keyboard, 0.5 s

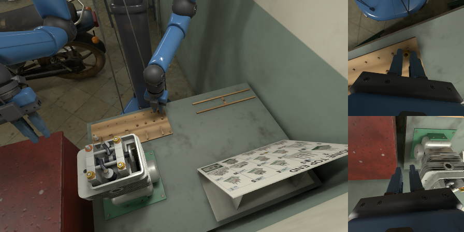R -367 439 222, 22 91 -36, 85 0 52, 20. L -72 691 484, 0 100 0, 98 0 -21, 20. Base. Camera 714, 0 84 54, 100 -1 0

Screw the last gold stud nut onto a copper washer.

L> f7 x12
